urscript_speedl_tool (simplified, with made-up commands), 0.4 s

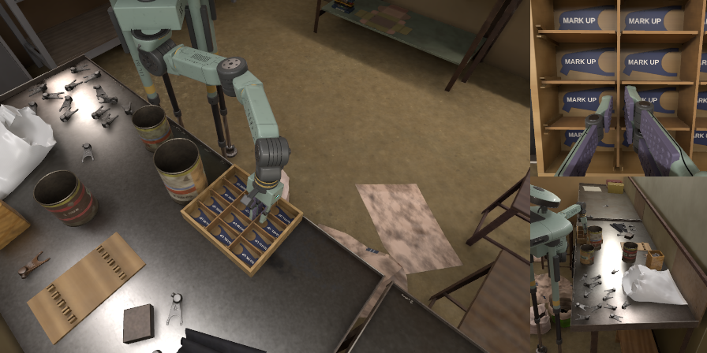R -21 801 418, -13 98 -16, -76 0 65, 15. Base. Camera 840, -1 82 57, 100 1 0

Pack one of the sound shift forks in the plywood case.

speedl(in_tool([0.014, 0.002, -0.061, 0.00, 0.00, 0.01]), a=5)
rq_move(223)
set_base([0.000, 0.000, 0.000])
